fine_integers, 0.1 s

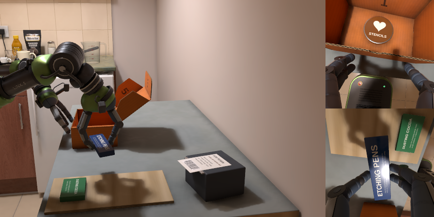R 499 -320 106, 1 -1 -100, -98 -22 -1, 35, tips 0 -26 145, 12 26 147, -12 26 146. L 375 2 54, 50 -1 -87, 6 -100 4, 100, tips 0 59 145, 12 -58 146, -12 -58 147. Base. Camera 522 -1218 444, 15 95 -27, 99 -16 0
49871,-31993,10556,24527,-19620,264,3479,0,-2564,14496,1151,2616,14675,-1152,2633,14641,37461,241,5368,30068,1070,8040,10007,0,5926,14543,1152,-5767,14646,-1151,-5814,14657,0,0,0

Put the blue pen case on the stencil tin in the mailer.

47946,-24765,11634,26813,-16535,474,1984,0,-1568,14207,1151,1628,14450,-1152,1840,14439,37460,227,5373,30069,1068,8039,10039,0,5953,14539,1152,-5804,14641,-1152,-5837,14650,1,-20,-2
